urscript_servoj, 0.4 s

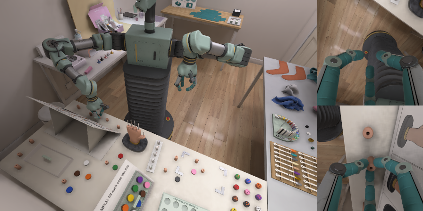R joints 102 47 -125 117 -115 75 -91, 428 -250 33, 0 0 -100, 75 -67 0, 12, tips 0 -12 146, 14 8 146, -13 7 146. L joints 116 52 -83 118 -112 135 -25, 375 249 324, -1 0 -100, 70 -71 -1, 28, tips 0 22 147, 19 -11 147, -19 -11 147. Torso joints 314. Base. Camera 1009 195 844, -68 -7 -73, -16 99 6
servoj([1.7835, 0.8263, -2.1762, 2.0371, -2.0078, 1.3030, -1.5940]) # right
rq_move(233) # right
set_thumb([0.000, -0.012, 0.146]) # right
set_index([0.014, 0.008, 0.146]) # right
set_middle([-0.013, 0.007, 0.146]) # right
servoj([2.0300, 0.9161, -1.4464, 2.0610, -1.9584, 2.3594, -0.4377]) # left
rq_move(205) # left
set_thumb([0.000, 0.022, 0.147]) # left
set_index([0.019, -0.011, 0.147]) # left
set_middle([-0.019, -0.011, 0.147]) # left
set_torso([0.314])
set_base([0.000, 0.000, 0.0000])

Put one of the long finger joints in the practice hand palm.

servoj([1.8560, 0.7661, -2.1159, 2.0180, -1.9205, 1.3860, -1.5653]) # right
rq_move(255) # right
set_thumb([0.000, -0.004, 0.143]) # right
set_index([0.004, 0.002, 0.141]) # right
set_middle([-0.001, 0.001, 0.140]) # right
servoj([2.0299, 0.9168, -1.4468, 2.0609, -1.9587, 2.3593, -0.4386]) # left
set_base([0.000, 0.000, -0.0001])
